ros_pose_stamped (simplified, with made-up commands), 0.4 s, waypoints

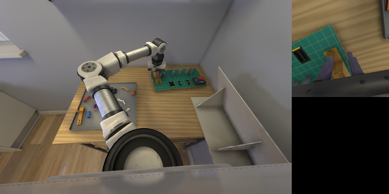R 768 -104 79, 1 0 -100, 12 99 0, 36. Base. Head -3 54. Camera 243 -5 569, 58 -3 -81, -6 -100 0
pose: {position: {x: 0.7677, y: -0.1044, z: 0.0789}, orientation: {x: 0.059, y: 0.998, z: 0.000, w: 0.003}}
gripper: {position: 0.0362}
base: {forward: 0.0000, left: 0.0000, turn_left: 0.000}
head: {pan: -0.058, tilt: 0.949}

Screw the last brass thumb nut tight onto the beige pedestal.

pose: {position: {x: 0.7683, y: -0.0045, z: 0.0866}, orientation: {x: -0.274, y: 0.962, z: -0.001, w: 0.001}}
base: {forward: 0.0000, left: -0.0001, turn_left: 0.000}
head: {pan: -0.065, tilt: 0.939}
